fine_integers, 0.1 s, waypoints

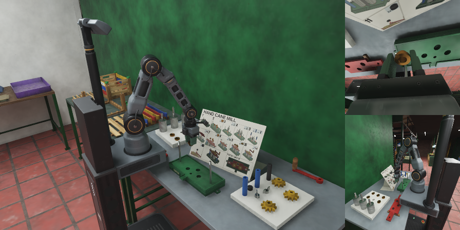R 353 -97 143, -1 1 -100, 6 -100 -1, 35. Base. Camera -403 -1252 918, 45 80 -40, 85 -51 -7
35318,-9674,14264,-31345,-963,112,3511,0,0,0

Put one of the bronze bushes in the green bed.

33595,-14473,12264,-31457,-944,81,2700,-3,0,-4
